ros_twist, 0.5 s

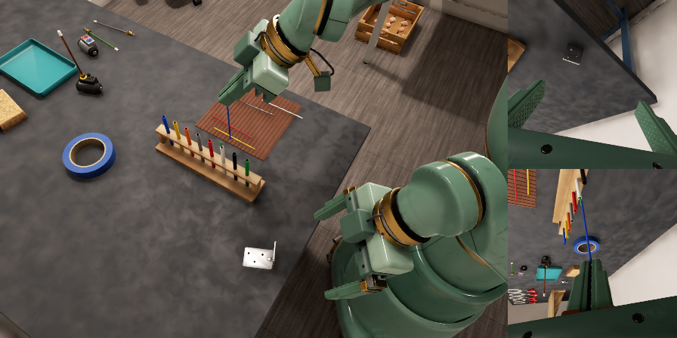R 538 -154 270, 62 -3 -79, 5 100 0, 2. L 392 89 192, 48 0 -88, 0 100 0, 110. Camera 517 250 705, -3 -52 -86, -100 4 1

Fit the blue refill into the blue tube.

right_twist: {linear: {x: 0.138, y: -0.131, z: -0.011}, angular: {x: 0.00, y: 0.01, z: -0.19}}
right_gripper: {position: 0.000}
left_twist: {linear: {x: 0.000, y: 0.000, z: 0.000}, angular: {x: 0.00, y: 0.00, z: 0.00}}
left_gripper: {position: 0.110}
